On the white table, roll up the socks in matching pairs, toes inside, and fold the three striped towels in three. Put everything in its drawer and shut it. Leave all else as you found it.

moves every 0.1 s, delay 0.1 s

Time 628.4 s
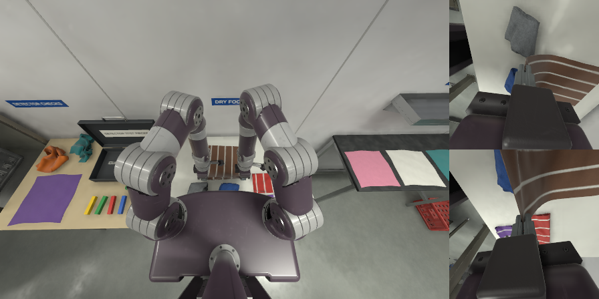C560 R521697320505599487501513599006e518570327 L468697321495599487500513599002e469571322 E500560

hold
R501510504 L500510506
R501520510 L500520512
R501521513 L500522516
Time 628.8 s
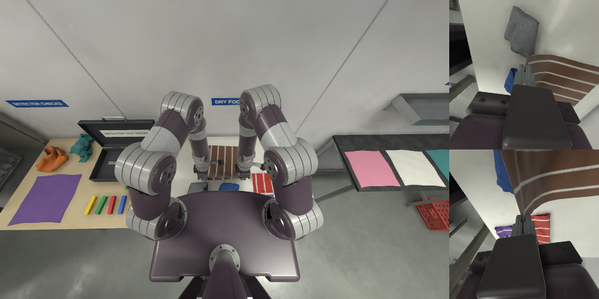C560 R521700322505599487501513599006e518575330 L468700323495599487500513599002e469575326 E500560

R501517514500500500500e501517514 L500517517500500500500e500511505
R501511514500500500500e500509508 L500511517499500500500e497513511
R500507514499500500500 L500507517
R500505515 L499506517499500500500
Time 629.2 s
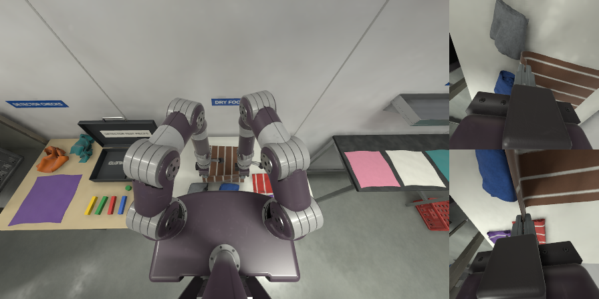C560 R522707328505599486501514599006e520581334 L468707330495599485500515599002e468582329 E500560

R500504516499500500500 L500505519499500500500
R500504516499500500500 L500505519499500500500
R500505517498500500500 L500505518499500500500
R500507516497500500500 L500506518498500501500
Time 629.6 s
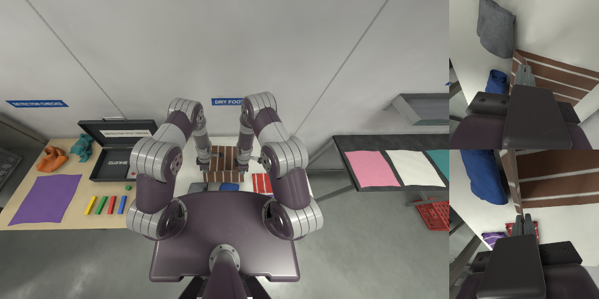C560 R522709335505599484501516599006e521584336 L468709338496599484500516599002e466586333 E500560

R500507516497500499500 L500507518497500501500
R500509515497500499500 L500509518496500501500
R500510515497500499500 L499510517496500501500
R500511514497500499500 L499511517497500501500
